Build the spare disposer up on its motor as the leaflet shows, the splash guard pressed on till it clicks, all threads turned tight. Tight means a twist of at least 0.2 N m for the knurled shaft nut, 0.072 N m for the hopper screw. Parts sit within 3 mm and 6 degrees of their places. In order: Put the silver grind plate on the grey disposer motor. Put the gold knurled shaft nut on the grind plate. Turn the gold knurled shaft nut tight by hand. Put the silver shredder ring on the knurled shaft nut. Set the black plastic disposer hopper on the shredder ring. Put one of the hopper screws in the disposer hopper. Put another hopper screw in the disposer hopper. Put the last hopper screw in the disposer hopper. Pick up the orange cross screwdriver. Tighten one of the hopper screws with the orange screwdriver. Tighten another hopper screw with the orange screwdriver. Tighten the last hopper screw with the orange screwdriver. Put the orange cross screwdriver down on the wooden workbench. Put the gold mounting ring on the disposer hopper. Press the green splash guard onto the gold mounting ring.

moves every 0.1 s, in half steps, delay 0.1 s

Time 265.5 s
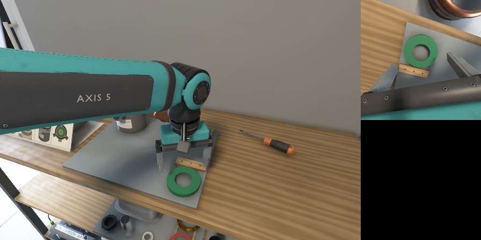C534 R503600335500600500402500480110

R498570498
R498570498
R496558497
R498548498
R498532500
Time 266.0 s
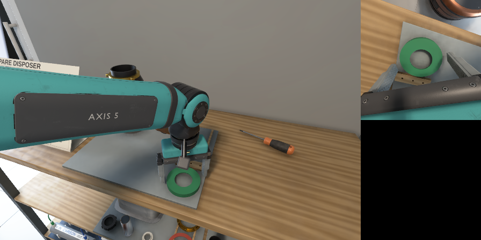C534 R503612335500600500402500480110

hold
hold
hold
hold
R498498498502500500460
R498498498502500500460
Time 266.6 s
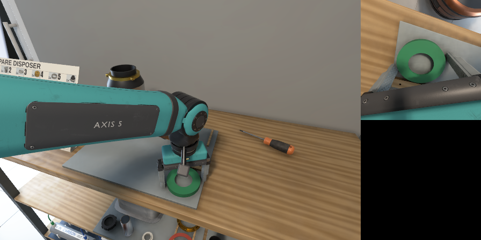C534 R503616335500600500402500480110

R498498498500500500460
R498498498500500500490
R498482500500500500490
R498456500500500500490
R495428505
